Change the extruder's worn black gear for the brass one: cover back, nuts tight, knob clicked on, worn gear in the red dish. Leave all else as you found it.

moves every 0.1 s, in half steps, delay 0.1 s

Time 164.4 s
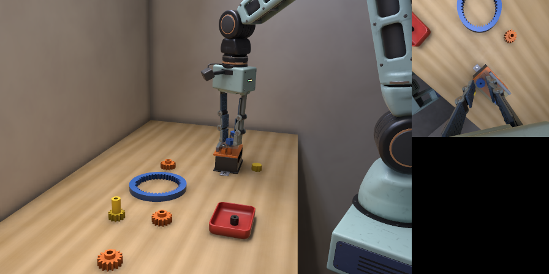C518 R518573482500600500414500550033e575463426

R500500500500390498500
R500500500500390498500
R498500500498392500500
R500500500498392500500
R500500500500390500500
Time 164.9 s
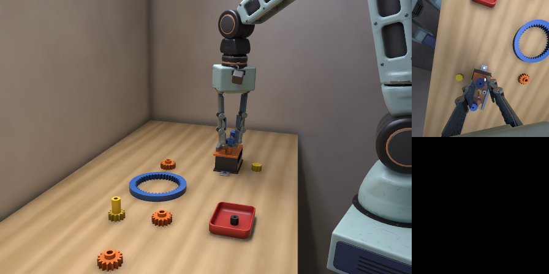C518 R518573482500600500413500452033e575463427

R500500500500390500500
R500500500500390500500
R500500500500392500500
R500500500500392500500
R500500500500390498500
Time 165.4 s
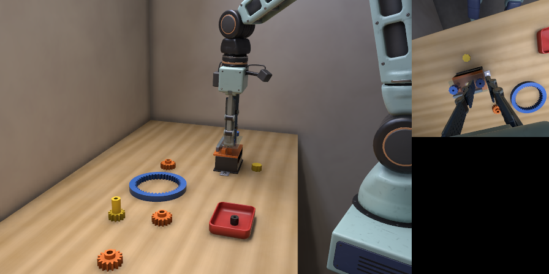C518 R518573481500600500486500401033e577463428

R500500500500390498500
R500500500500390500500
R500500500498392500500
R500500500500390500500
R500500500500390500500
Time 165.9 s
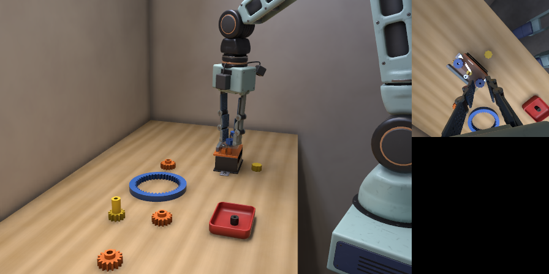C518 R518573481500600500584500446033e578463429

R500498500500390500500
R500500500500396500500
R500500500500418500500
R500500500500446500468
R498500500500470500500
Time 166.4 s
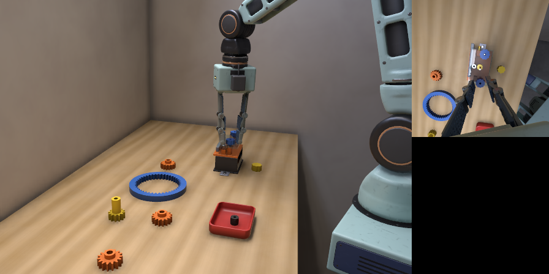C518 R518572481500600500598500522033e578463430

R500500500500494500500
R500500500500536500500
R500500500500576500500
R500500500500600500500
R500500500500608500500
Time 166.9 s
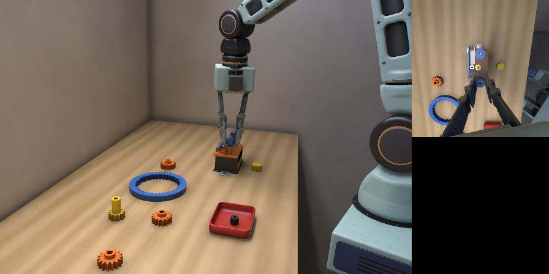C518 R518573481500600500598500482023e578463430

R500500500500608500500
R500500500500610500500
R500500500502612500500
R500500500502610500500e493500489
R502500500502610500500
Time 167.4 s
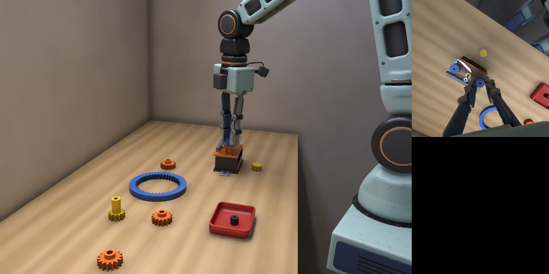C518 R518573481500600500535500406023e576463429

R502500500502612500500
R502500500502612500500
R502500498502610500500
R502500498502610500500
R502500498502610500500
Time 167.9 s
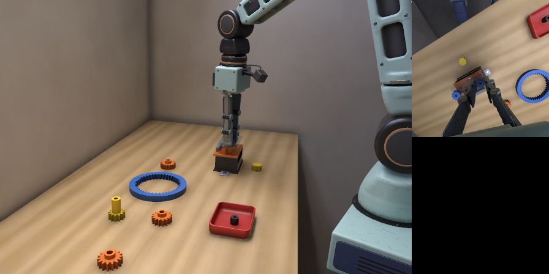C518 R518573482500600500444500417023e575463428

R502500498502610500500
R500500498500612500500
R500500498500610500500
R500500498500610500500
R500500498500612500500
